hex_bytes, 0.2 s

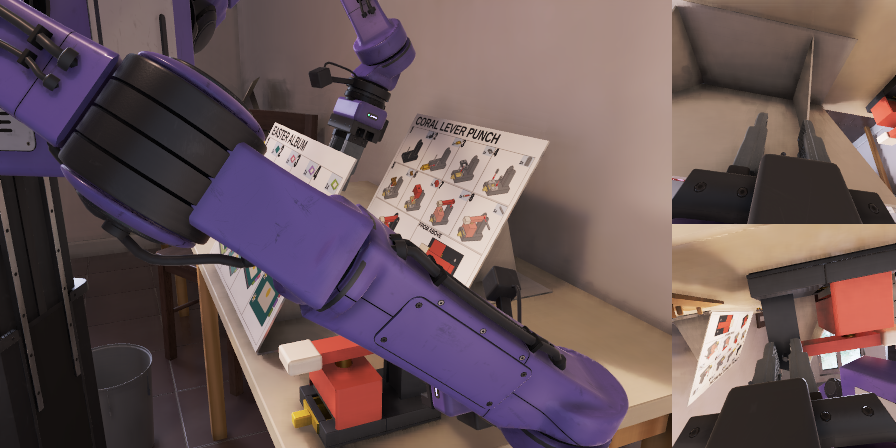R 95 324 551, -34 30 89, -93 0 -36, 16. L -6 197 865, -38 91 -14, 36 0 -93, 37. Base. Camera 1190, 0 30 95, 100 1 0

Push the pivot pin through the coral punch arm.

827804786800800800D538008008008008008009B4800800800
